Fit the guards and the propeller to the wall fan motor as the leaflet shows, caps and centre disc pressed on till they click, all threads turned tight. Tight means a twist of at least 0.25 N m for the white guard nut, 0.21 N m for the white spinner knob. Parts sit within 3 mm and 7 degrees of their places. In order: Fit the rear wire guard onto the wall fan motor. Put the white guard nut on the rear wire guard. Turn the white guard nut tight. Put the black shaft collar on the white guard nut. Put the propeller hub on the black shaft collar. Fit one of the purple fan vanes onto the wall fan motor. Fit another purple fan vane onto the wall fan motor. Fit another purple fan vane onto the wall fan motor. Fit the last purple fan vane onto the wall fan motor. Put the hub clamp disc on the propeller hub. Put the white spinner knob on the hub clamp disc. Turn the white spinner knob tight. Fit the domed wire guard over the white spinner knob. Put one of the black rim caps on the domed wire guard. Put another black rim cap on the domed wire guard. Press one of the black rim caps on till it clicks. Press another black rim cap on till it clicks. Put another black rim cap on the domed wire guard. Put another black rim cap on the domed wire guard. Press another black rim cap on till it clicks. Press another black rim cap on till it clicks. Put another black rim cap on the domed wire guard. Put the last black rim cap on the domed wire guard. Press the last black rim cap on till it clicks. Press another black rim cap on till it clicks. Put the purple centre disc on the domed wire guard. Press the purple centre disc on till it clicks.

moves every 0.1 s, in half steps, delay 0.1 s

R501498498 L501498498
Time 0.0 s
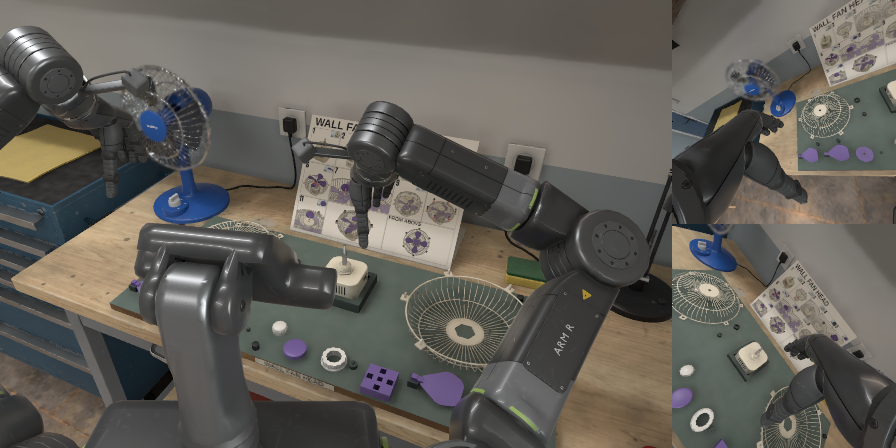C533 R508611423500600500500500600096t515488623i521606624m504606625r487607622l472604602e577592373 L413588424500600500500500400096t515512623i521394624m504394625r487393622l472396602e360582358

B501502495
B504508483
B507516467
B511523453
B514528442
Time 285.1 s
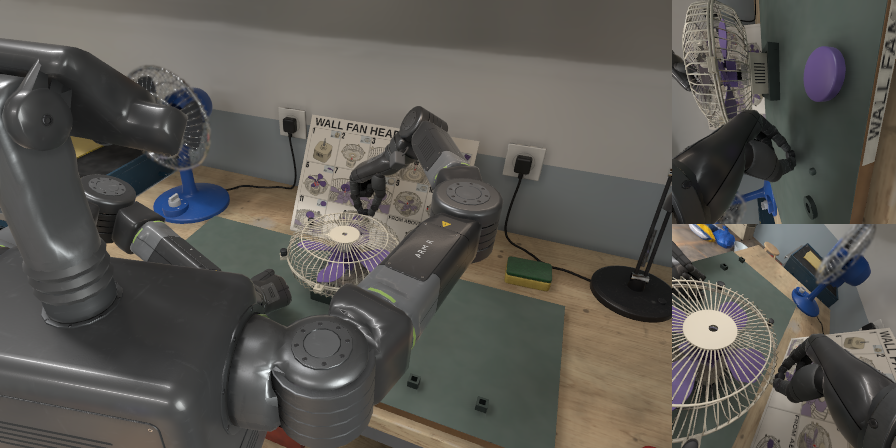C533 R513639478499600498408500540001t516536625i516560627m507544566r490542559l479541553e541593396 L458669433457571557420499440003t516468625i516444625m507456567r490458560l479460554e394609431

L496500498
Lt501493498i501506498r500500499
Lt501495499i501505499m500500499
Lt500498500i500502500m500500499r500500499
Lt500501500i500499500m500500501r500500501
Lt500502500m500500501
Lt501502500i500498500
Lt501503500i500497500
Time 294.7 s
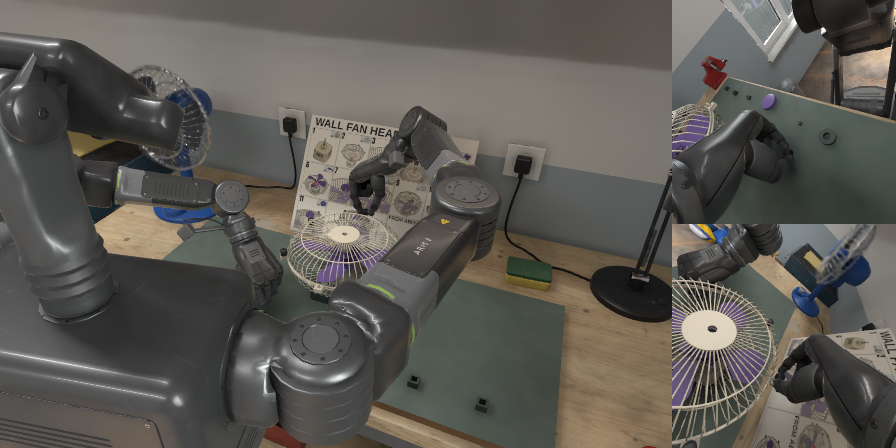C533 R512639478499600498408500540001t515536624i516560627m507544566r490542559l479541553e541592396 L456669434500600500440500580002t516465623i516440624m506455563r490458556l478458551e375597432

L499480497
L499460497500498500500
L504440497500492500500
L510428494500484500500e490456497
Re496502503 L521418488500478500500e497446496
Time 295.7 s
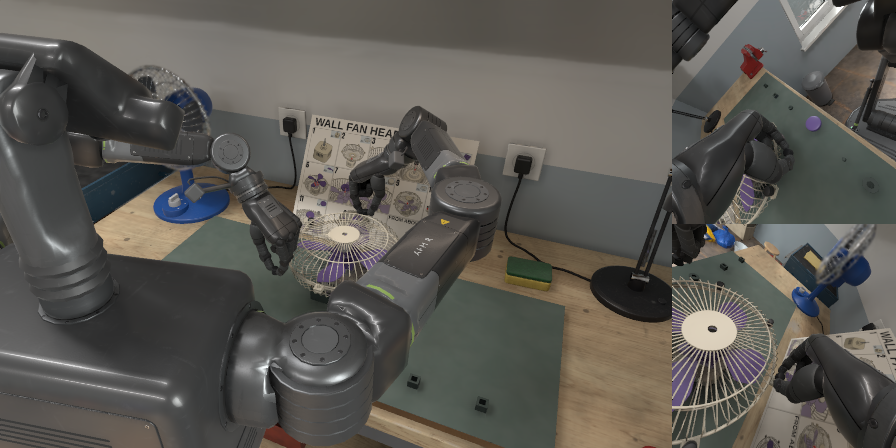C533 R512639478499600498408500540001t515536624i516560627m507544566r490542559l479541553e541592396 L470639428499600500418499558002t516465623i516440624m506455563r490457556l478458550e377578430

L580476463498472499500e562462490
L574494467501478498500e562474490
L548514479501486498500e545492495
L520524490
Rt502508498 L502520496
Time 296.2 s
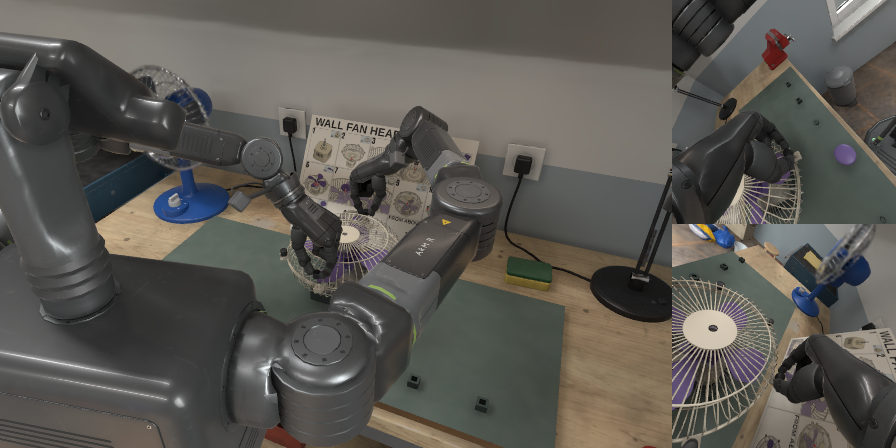C533 R513639478499600498408500540001t515536624i516560627m507544566r490542559l479541553e541592396 L488637421499600500409499541002t516465623i516440624m506455563r490457556l478458550e392569428

L496506498501498498500
hold
hold
R501500498496500503500 L498498499
R502502501491500505500 L497500501
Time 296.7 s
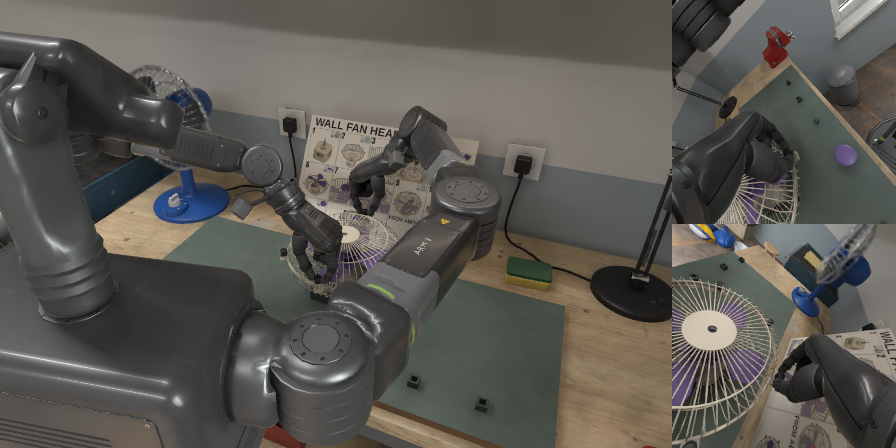C533 R513639478499600498408500540001t516536625i516560627m507544566r490542559l479541553e541592396 L488639421500600500408500540002t516465623i516440624m506455563r490457556l478458550e393570428

R499504502489500504500 L497502501
R497504501491500505500 L496502503
R496502498495500502500
R497498496
hold
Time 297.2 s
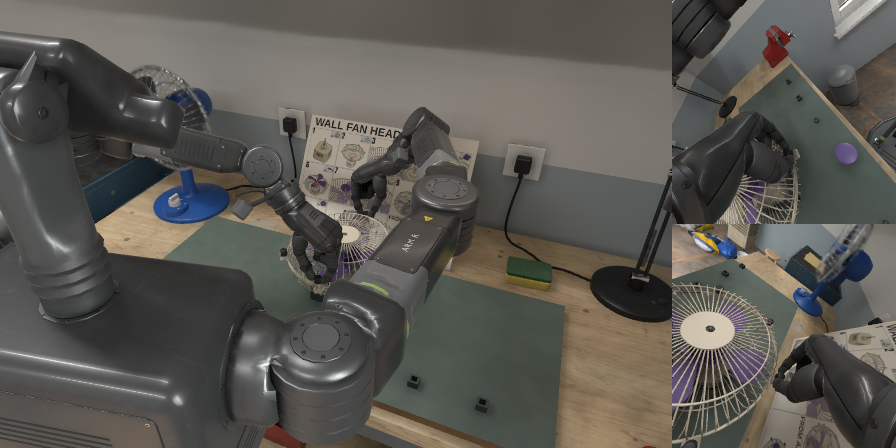C533 R513640478496599491408500540001t516536625i516560627m507544566r490542559l479541553e535593400 L488640422500600500408500540002t516465623i516440624m506455563r490457556l478458550e393571428

R499496497500500500500
hold
hold
hold
hold
hold
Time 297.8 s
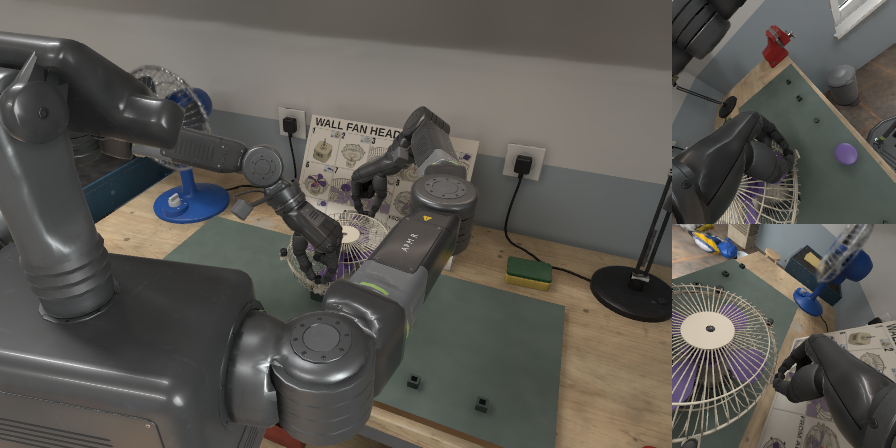C533 R513640478496599491408500540001t516536625i516560627m507544566r490542559l479541553e534593400 L488640422500600500408500540002t516465623i516440624m506455563r490457556l478458550e393571428

R495498496
hold
hold
hold
R498496499 L496500498
R498498499
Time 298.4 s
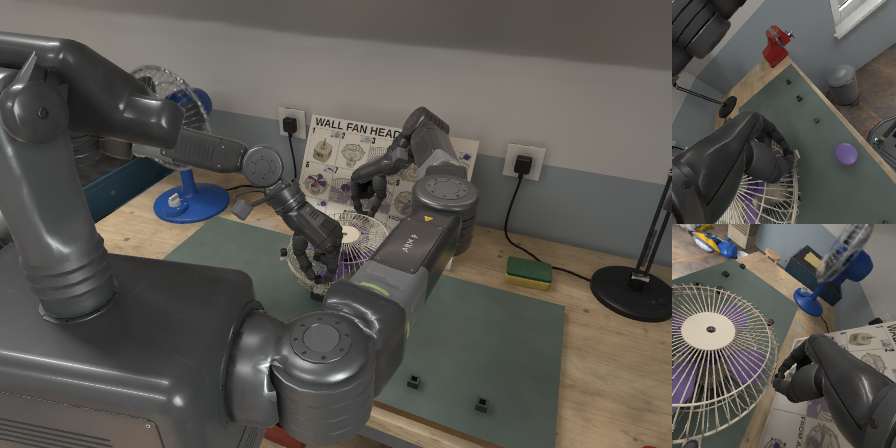C533 R513640478496599491408500540001t516536625i516560627m507544566r490542559l479541553e535593400 L488640422500600500408500540002t516465623i516440624m506455563r490457556l478458550e393571428

Rt500508497 L496500498
R496502498 L496502498
hold
R497502496 L496502498
R497504496 L496502498
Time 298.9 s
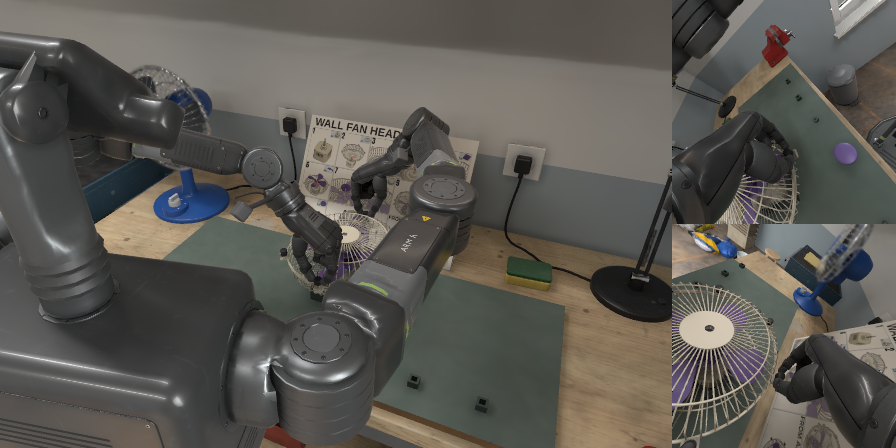C533 R513640479496599491408500540001t516536624i516560627m507544566r490542559l479541553e534594400 L488640421500600500408500540002t516465623i516440624m506455563r490457556l478458550e392571428

L498502499
Rt499509498i501490497
Rt500510497i502488496m500501499r499501499l500500499
Rt500511497i502487496m500501498r499501498
Rt501513496i502486496
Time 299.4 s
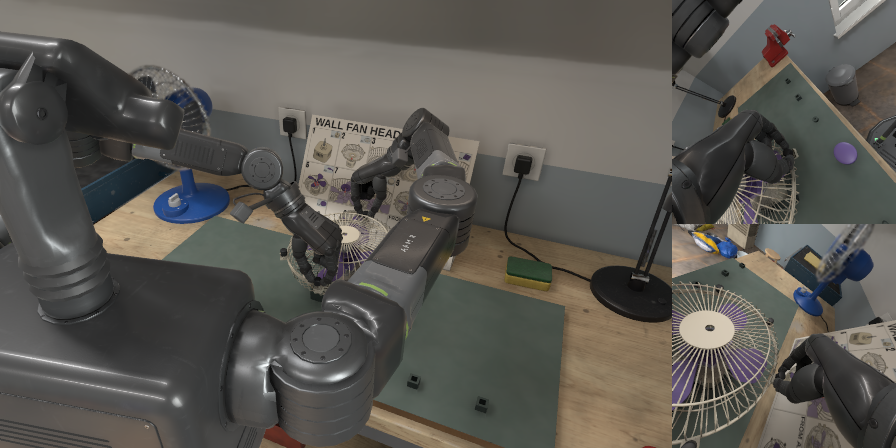C533 R513641479495599491408500540000t516537624i516560626m507544566r490542558l479541553e534594400 L488641422500600500408500540002t516465623i516440624m506455563r490457556l478458550e393571429

Rt501515495i502484495m500500498l500501499
R497498496r500501499 L497500496
R497496496t501514495
R498494495l500500499 L498500499t499493498i501507498
L498500499
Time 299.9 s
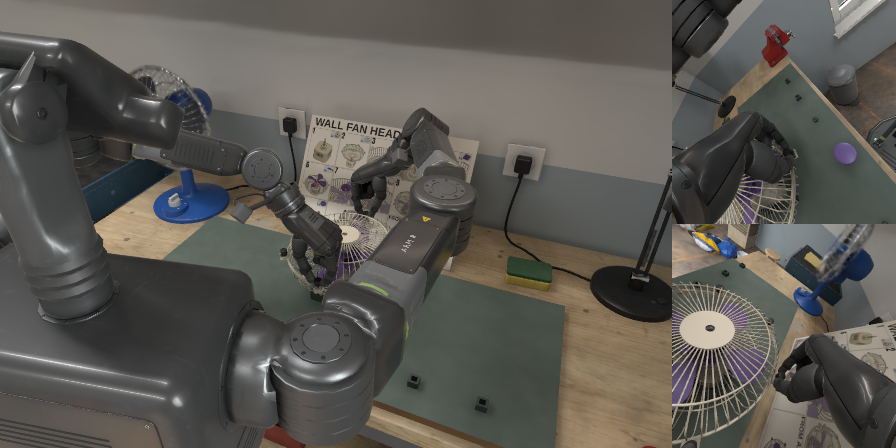C533 R513641478496599490408500540000t516537624i515560627m507545563r490543556l478542551e534594400 L488641421500600500408500540002t516465623i516440624m506455563r490457556l478458550e393571429

L496500498
R497498496
R497500496 L496498498501500498500
Lt502493499i502508498
R497500496 L496500498
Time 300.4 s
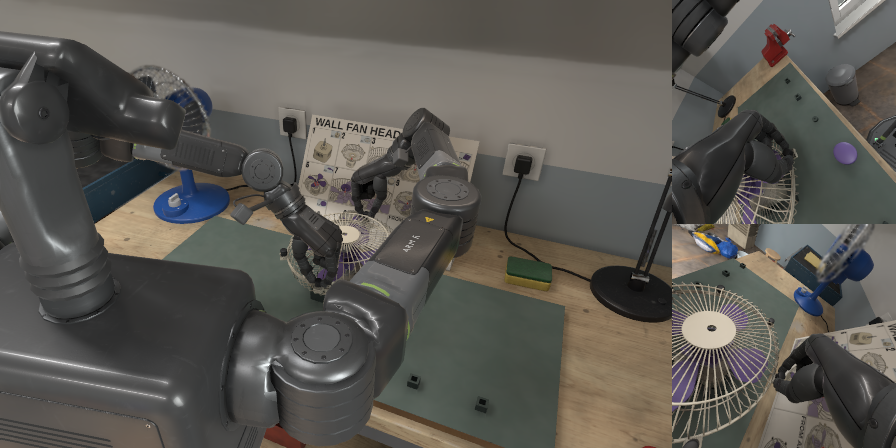C533 R513641478496599491408500540000t516537624i515560627m507545563r490543556l478542551e535594400 L488642421500600500408500540002t514465623i516440624m506455563r490457556l478458550e392572429

R497502496
Lt502491497i501510497
R496498498
hold
hold
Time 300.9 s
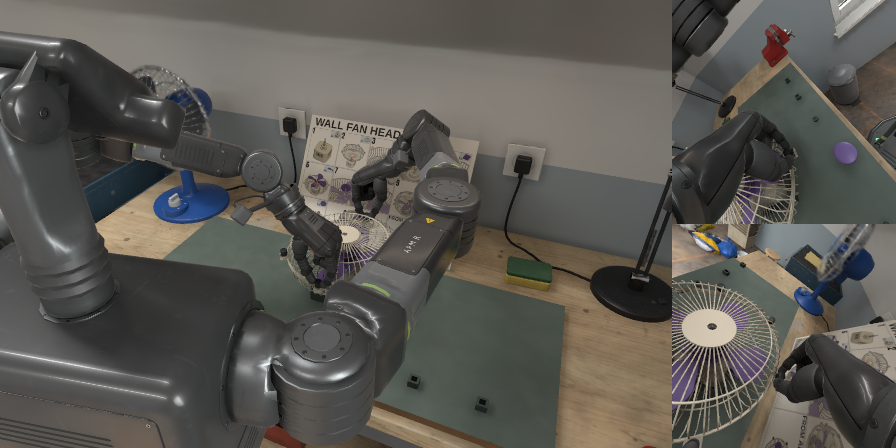C533 R513641478496599491408500540000t516537624i515560627m507545563r490543556l478542551e535594400 L488642422500600500408500540002t515464623i516440624m506455563r490457556l478458550e392572429

hold
hold
R497500496
R497504496t500510497i502488496 L496500498t501494499i501507498
R497504496t500503499i501496499 Lt500498499i500503499
Rt500499500i500501500 Lt500501500i500499500
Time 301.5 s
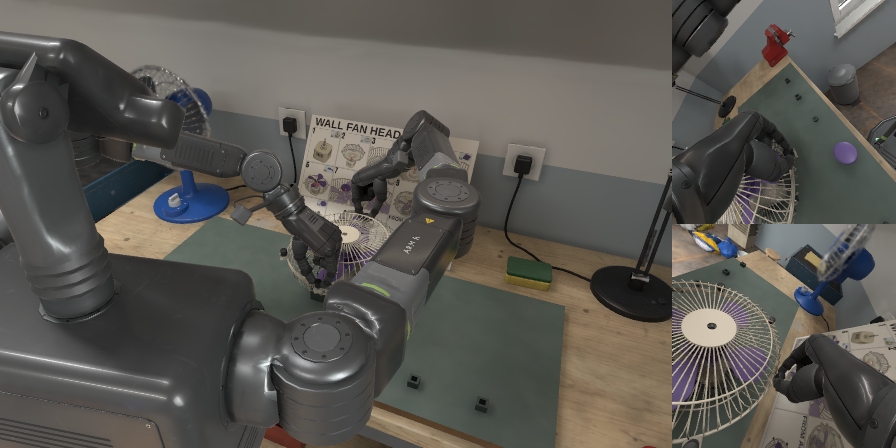C533 R513642478496599491408500540000t516537624i515560627m507545563r490543556l478542551e535594400 L488642422500600500408500540002t515464623i516440624m506455563r490457556l478458550e392572429

Rt500499500i500502500 Lt500501500i500499500
Rt500499500i499502500 Lt500502500i500498500
Rt500498500i499502500 Lt500502500i500498500
Rt500495499i499505499m500500502r500499501l500499501 L499498497
Rt500492500i500506499m500500504r500500503 Lt500503500m500500502r500501501l500501501
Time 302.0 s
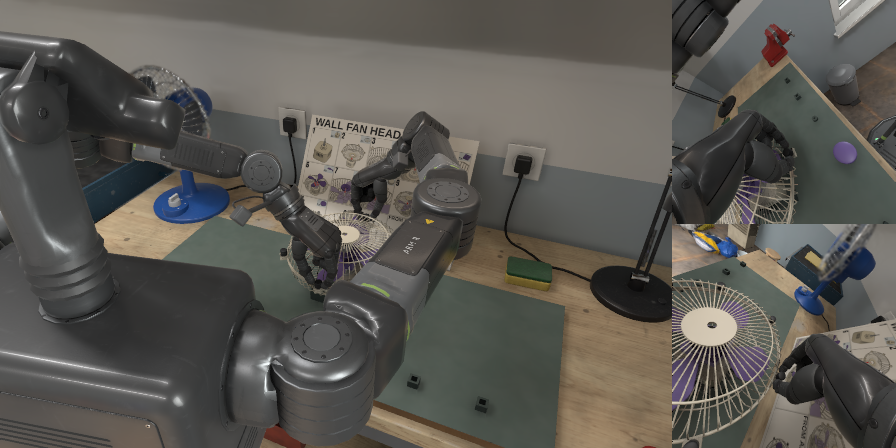C533 R513642478496599491408500540005t515534625i515562627m507545563r490543556l478542551e535595400 L488642422500600500408500540006t514467623i516437625m506455563r490457556l478458550e392572429

Rt500494500i500504499m500499504r500499504l501498505 Lt500504500i499499500m500501505r500501502l501503503
Rm499499507r500499503l501499503 Lt500504501i499498501m500500506r500502506l500501504
Ri500499500m499500504r500497504l501499506 Lm500503505r500501504l501502504
Rm499501504r500498504 Lt501502501m500502504l500501505
R496494498501500498500m500500502l501499504 L496496498m500500505r500502503
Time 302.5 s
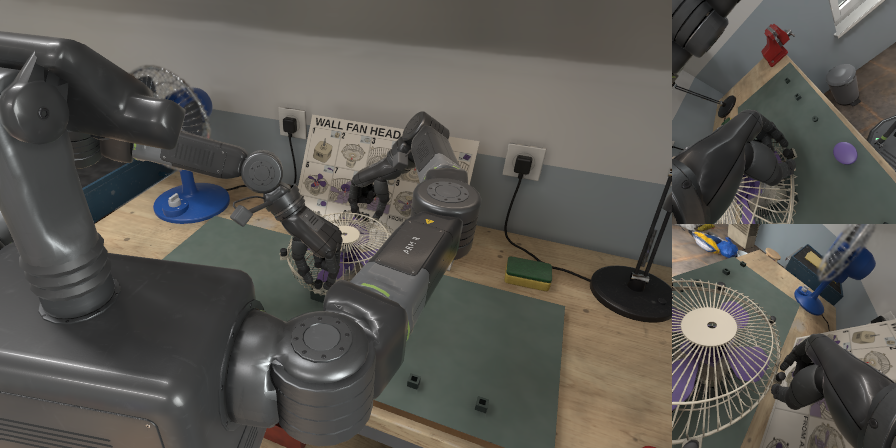C533 R513642478496599491408500540013t515527624i515567626m506544570r490541561l478540555e535595400 L488642421500600500408500540012t514471624i515434626m506456568r490459561l478460554e392572429

R497482496506500496500m500500502r500500502l500500502 L496482498506500496500r500502503l500500503
R499470493512500494500m500500502r500500502 L495470497514500494500m500499503r500501503
R512472488513500495500m500500502r500500502l500500501 L481476502517500493500m500500502r500500502l501500502e478464490
R525484485511500496500 L467490509513500495500e470478494
R520496490 L473498509506500496500r500499501e476496499
